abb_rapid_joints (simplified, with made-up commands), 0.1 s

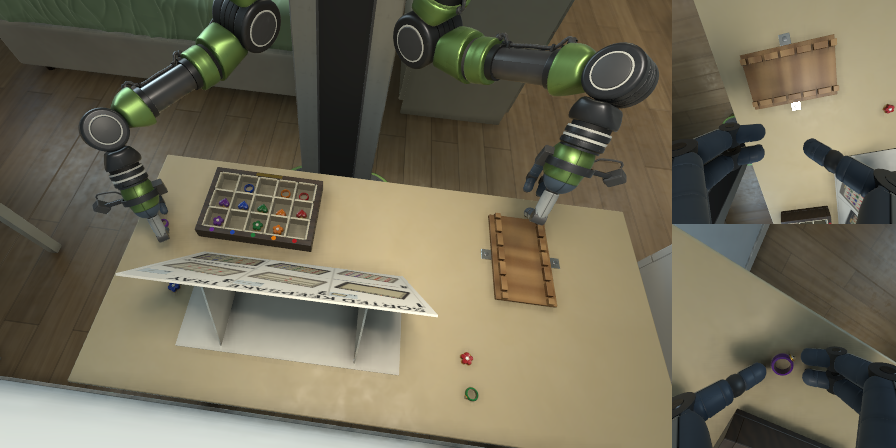R joints 35 -15 103 39 -76 104, 369 -344 3, 0 0 -100, -82 -57 0, 33, tips 0 -26 129, 12 24 130, -12 25 131. L joints 46 -17 133 35 -94 126, 323 379 171, 0 0 -100, 95 -30 0, 36, tips 0 27 129, 12 -26 131, -12 -26 131. Torso joints 686. Base. Camera 716 54 730, -48 -3 -88, -11 99 3
T_ROB_R: MoveAbsJ [35.5,-14.8,102.8,38.8,-75.7,104.3], v10, fine, tool0;
T_ROB_R: g_MoveTo 33.2;
T_ROB_R: Set_thumb [0.0,-25.7,128.9];
T_ROB_R: Set_index [11.5,24.3,130.2];
T_ROB_R: Set_middle [-11.5,24.8,130.8];
T_ROB_L: MoveAbsJ [45.9,-17.0,133.0,35.3,-94.4,126.4], v10, fine, tool0;
T_ROB_L: g_MoveTo 36.1;
T_ROB_L: Set_thumb [0.0,27.3,129.4];
T_ROB_L: Set_index [11.5,-26.0,130.8];
T_ROB_L: Set_middle [-11.5,-25.8,130.7];
Set_torso [685.9];
Set_base [0.0,0.0,0.0];

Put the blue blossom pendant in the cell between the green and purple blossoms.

T_ROB_R: MoveAbsJ [34.7,-14.7,104.0,38.3,-75.9,106.1], v50, fine, tool0;
T_ROB_R: g_MoveTo 33.7;
T_ROB_R: Set_thumb [0.0,-26.3,128.7];
T_ROB_R: Set_index [11.5,24.5,130.1];
T_ROB_R: Set_middle [-11.5,25.3,130.7];
T_ROB_L: g_MoveTo 36.2;
T_ROB_L: Set_thumb [0.0,26.6,129.9];
T_ROB_L: Set_index [11.5,-25.6,130.6];
T_ROB_L: Set_middle [-11.5,-26.0,131.2];
